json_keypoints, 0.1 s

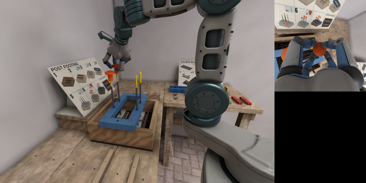R 627 -218 357, 53 -41 -75, -59 -81 3, 40, tips 0 -29 156, 21 0 155, 0 29 157, -24 0 155. Base. Camera 235 330 470, 41 -83 -37, -90 -43 -3
{"arm": {"points": [564.2, -169.2, 446.7, 644.9, -194.2, 356.4, 609.9, -242.3, 358.1], "thumb": [0.0, -29.1, 156.3], "index": [20.9, 0.0, 154.6], "middle": [0.0, 29.4, 157.0], "ring": [-24.4, 0.0, 155.1]}, "base": [0.0, 0.0, 0.000]}

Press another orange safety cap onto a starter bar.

{"arm": {"points": [564.1, -169.2, 445.7, 640.5, -200.1, 355.7, 614.3, -236.2, 356.9], "thumb": [0.0, -1.0, 141.3], "index": [-11.1, 3.0, 133.6], "middle": [1.0, -16.5, 124.0], "ring": [7.6, 3.0, 136.1]}}
